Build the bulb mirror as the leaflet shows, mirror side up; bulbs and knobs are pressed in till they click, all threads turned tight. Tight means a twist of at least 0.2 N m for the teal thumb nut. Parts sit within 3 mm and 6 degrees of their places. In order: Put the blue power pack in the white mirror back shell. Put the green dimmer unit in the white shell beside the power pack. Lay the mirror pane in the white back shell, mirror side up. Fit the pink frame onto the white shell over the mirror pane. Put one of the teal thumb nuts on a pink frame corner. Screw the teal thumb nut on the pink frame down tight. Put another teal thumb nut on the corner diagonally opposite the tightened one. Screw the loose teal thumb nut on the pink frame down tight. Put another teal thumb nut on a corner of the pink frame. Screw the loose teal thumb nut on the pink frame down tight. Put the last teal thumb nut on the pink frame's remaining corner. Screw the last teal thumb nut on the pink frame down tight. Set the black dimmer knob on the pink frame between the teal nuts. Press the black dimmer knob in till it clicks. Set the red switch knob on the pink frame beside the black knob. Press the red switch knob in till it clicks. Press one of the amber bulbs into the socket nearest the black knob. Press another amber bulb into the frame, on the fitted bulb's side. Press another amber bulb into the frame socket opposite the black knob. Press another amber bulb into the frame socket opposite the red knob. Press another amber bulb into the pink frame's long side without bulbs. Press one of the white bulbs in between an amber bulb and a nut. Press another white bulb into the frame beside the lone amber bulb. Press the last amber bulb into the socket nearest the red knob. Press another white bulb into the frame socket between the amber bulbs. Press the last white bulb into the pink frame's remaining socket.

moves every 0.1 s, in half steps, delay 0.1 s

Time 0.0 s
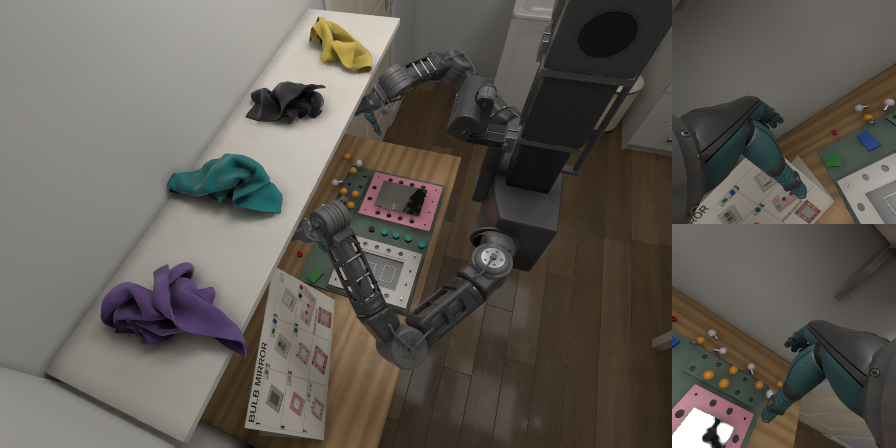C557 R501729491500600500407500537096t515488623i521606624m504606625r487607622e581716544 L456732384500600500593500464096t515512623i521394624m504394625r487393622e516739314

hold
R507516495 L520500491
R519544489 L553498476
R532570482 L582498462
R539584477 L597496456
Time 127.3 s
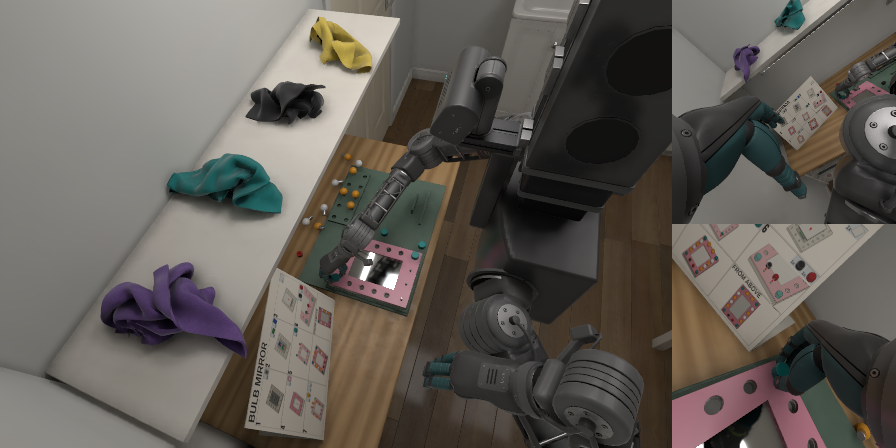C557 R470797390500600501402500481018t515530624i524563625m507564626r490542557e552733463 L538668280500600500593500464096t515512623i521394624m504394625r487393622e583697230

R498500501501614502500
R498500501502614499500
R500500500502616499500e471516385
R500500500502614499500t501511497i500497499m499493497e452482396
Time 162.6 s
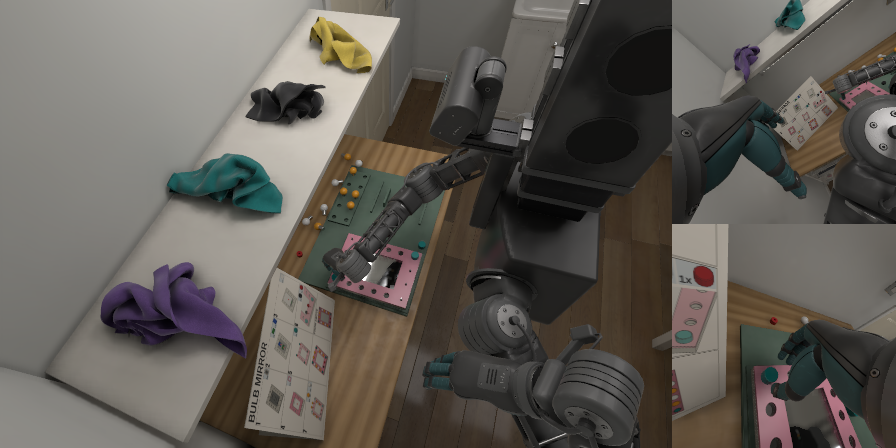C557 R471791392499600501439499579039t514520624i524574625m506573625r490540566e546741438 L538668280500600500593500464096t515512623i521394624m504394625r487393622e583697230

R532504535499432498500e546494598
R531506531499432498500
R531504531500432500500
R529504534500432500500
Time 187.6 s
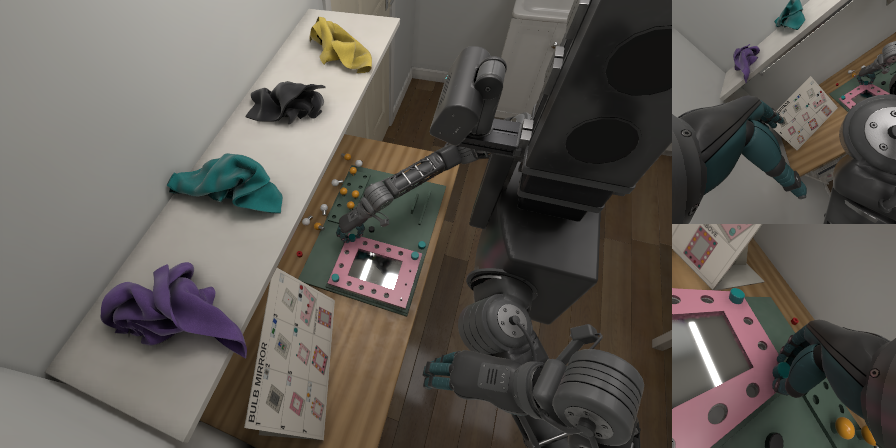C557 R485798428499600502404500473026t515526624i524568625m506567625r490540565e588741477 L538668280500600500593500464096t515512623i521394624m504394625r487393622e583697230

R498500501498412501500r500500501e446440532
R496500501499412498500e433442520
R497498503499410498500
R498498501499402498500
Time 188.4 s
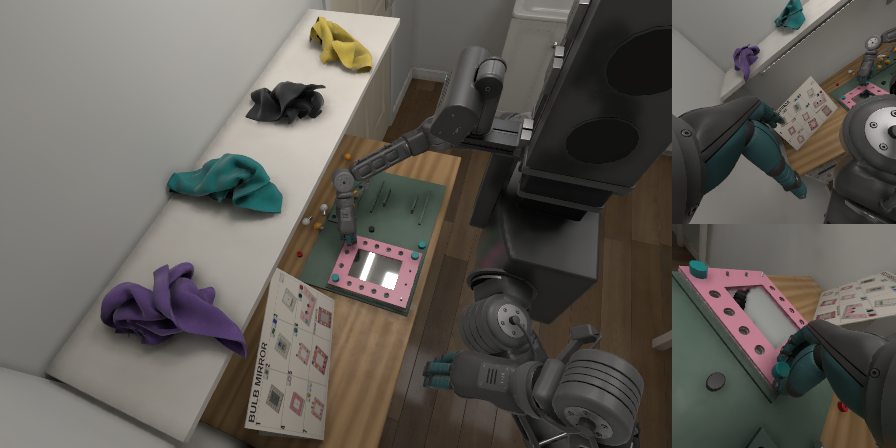C557 R485798429498600501510501400026t515526624i524568625m506567625r490540566e562727477 L538668280500600500593500464096t515512623i521394624m504394625r487393622e583697230

R497498499504386499500
R499500498504386499500
R499498498504386499500e434472430
R499498498504386499500
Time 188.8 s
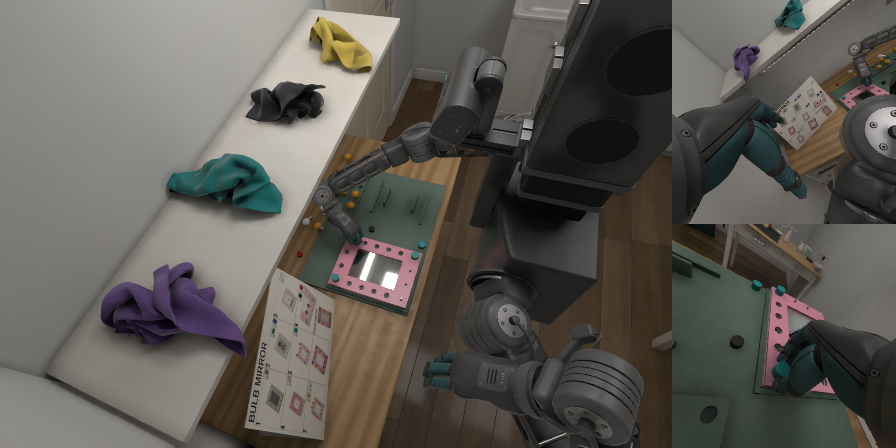C557 R485798428498600500580502440026t515526624i524568625m506567625r490540566e544723463 L538668280500600500593500464096t515512623i521394624m504394625r487393622e583697230

R499498498504388499500
R500500500504422499500
R500500500504466499500
hold
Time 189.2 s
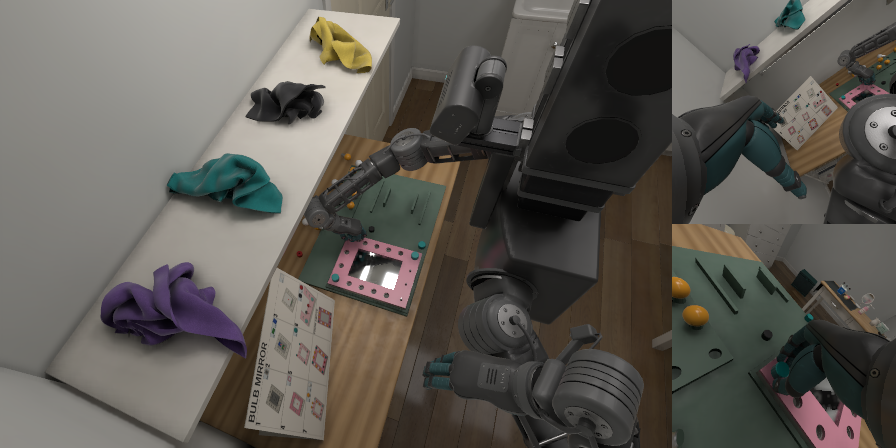C557 R484798428498600500600502509026t515526624i524568625m506567625r490540566e536719454 L538668280500600500593500464096t515512623i521394624m504394625r487393622e583697230

hold
R498500501500502500500t500503500i500496500m500497500
R498500501500506500500t500505500i500495500m500495500
R500500500500520500500i500495500
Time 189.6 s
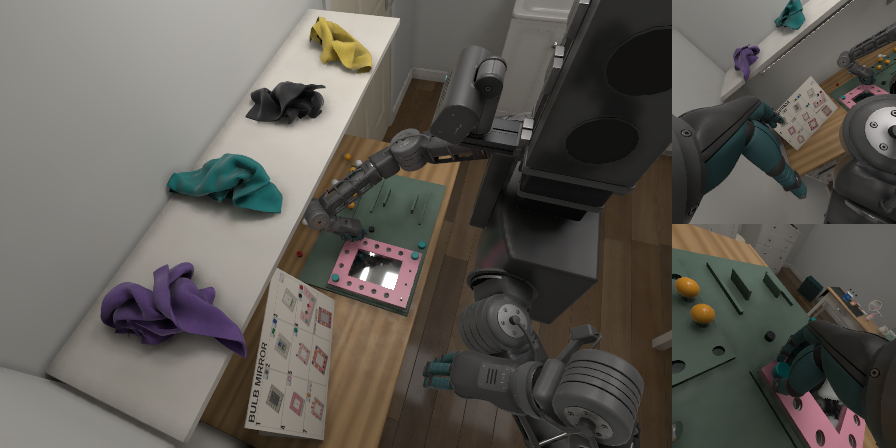C557 R485798428499600501599501512026t515526624i524568625m506567625r490540566e536719453 L538668280500600500593500464096t515512623i521394624m504394625r487393622e583697230

R500500500500536500500t500504500i500499500m501500500
R500500500498568501500t501503499i500497499m500498499e515506524
R500500500499596503500t502509497i499495498m500495498r500500498
R501500504498610501500t503513496i499492498m499492497r500500497
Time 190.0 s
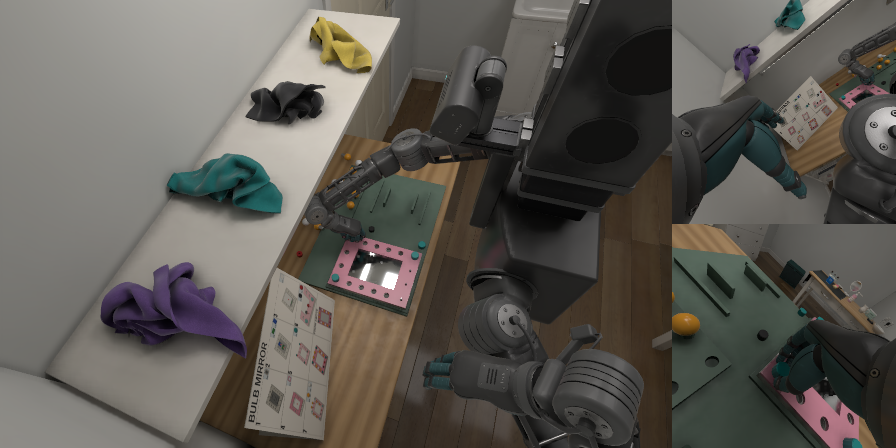C557 R484798428499600501599501483020t514530625i524565626m506565626r490540566e537720455 L538668280500600500593500464096t515512623i521394624m504394625r487393622e583697230

R501500502498614501500t503513496r500500497
R501500502498614501500t503514496i499492498m500494498r500500497e573522573
R503500501498614501500r500500497
R503500501498614501500r500500497
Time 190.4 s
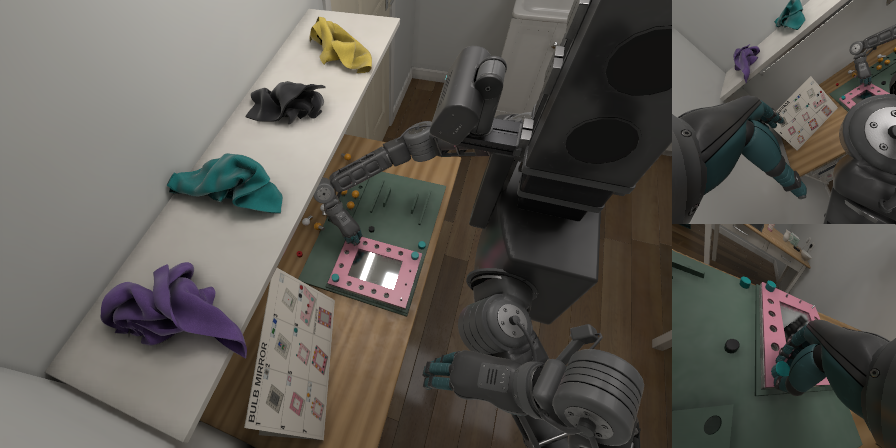C557 R484798428498600501556502417018t514531624i524563626m506563625r490540562e549725468 L538668280500600500593500464096t515512623i521394624m504394625r487393622e583697230

R503500501498612501500
R503500501498606501500r500501497e586504556
R503500501498600501500
R504500499499594503500e572510527
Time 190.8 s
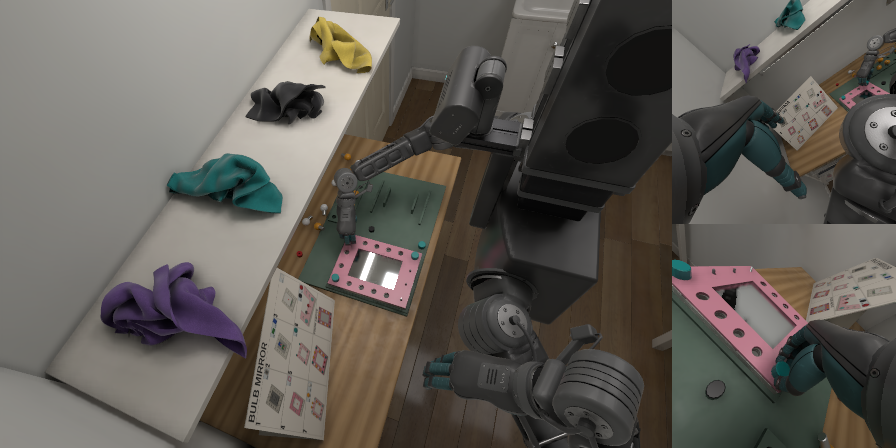C557 R485798429499600502479502402018t514531624i524563626m506563625r490541559e568727481 L538668280500600500593500464096t515512623i521394624m504394625r487393622e583697230

R503500497499588503500r500501498e572536504
R503500497499584503500e567550486
R503500497498584501500
R501500496498584501500
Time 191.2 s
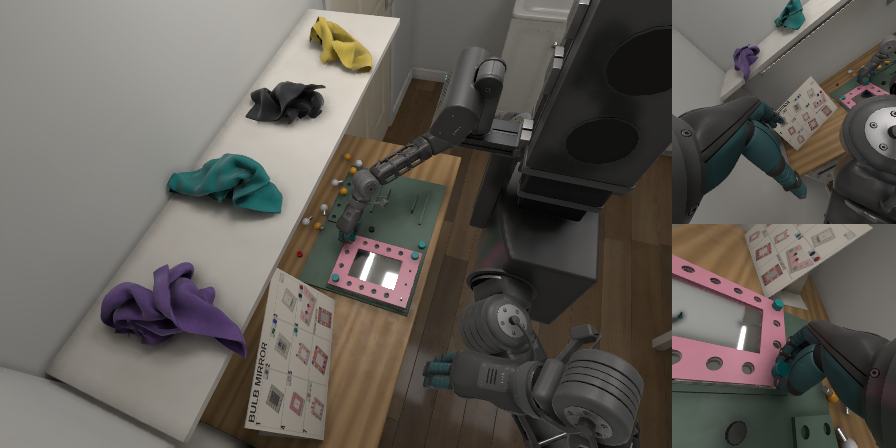C557 R485798429499600501424500434017t514531624i524563626m506563625r490542556e581733483 L538668280500600500593500464096t515512623i521394624m504394625r487393622e583697230

R501500496501588502500e537558455
R501500496501600502500
R501500496501610502500t504514496r500501500
R499498496501614502500
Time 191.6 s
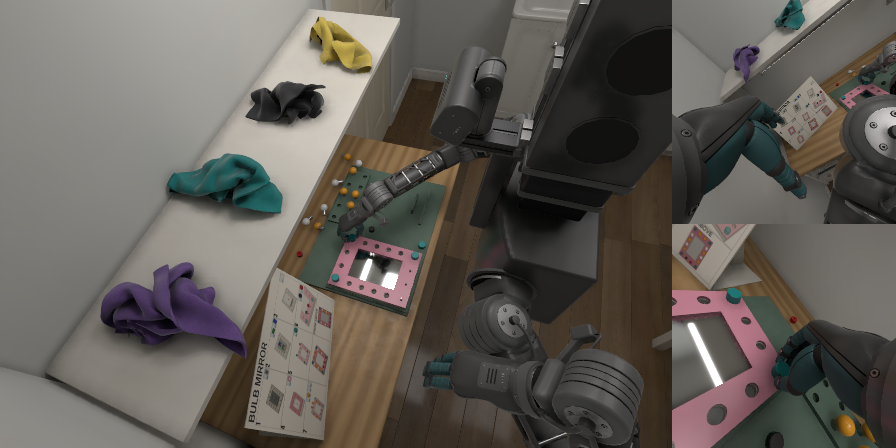C557 R485798429500600501401500484017t514531624i524563626m506563625r490542556e589745474 L538668280500600500593500464096t515512623i521394624m504394625r487393622e583697230

R499498496501614502500
R497498497501614502500e459546387
R497498497503602501500
R497498497502560499500
